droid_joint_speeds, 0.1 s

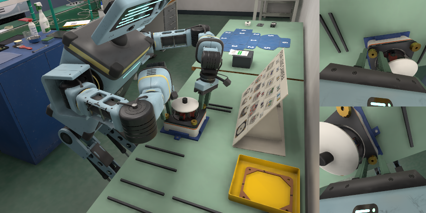R joints 125 27 -88 134 -91 88 -53, 342 -56 86, 9 8 -99, -32 -94 -10, 31. L joints 126 25 -91 100 101 -87 51, 477 59 86, -10 -8 -99, -40 -91 11, 32. Torso joints 336. Base. Camera 668 -869 700, -33 77 -55, 93 35 -7

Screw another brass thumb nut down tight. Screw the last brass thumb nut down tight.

[-0.04, 0.04, 0.03, 0.05, -0.06, -0.03, -2.23, 0.72, 0.06, 0.00, -0.09, 0.00, 0.05, 0.07, 2.19, 0.71, -0.001, 0.000, 0.000, 0.00]
